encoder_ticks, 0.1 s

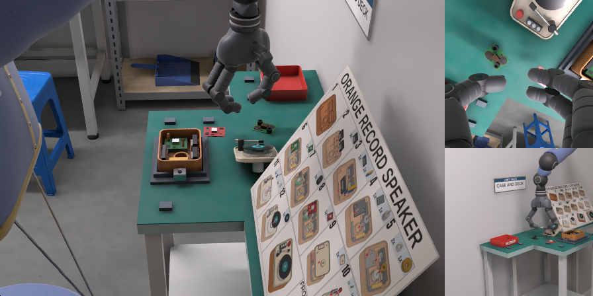R joints 128 6 -117 114 -55 26 -9, 601 128 865, -1 1 -100, -90 -44 0, 29, tips 0 -29 158, 15 22 160, -15 22 160. Torso joints 483. Camera 510 -900 1505, 4 81 -59, 100 -5 0
3501,2115,722,3341,1427,2344,1949,29,0,-29,158,15,22,160,-15,22,160,483

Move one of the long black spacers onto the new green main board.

3477,2111,735,3311,1399,2338,2108,25,0,-27,158,15,21,160,-15,21,160,483
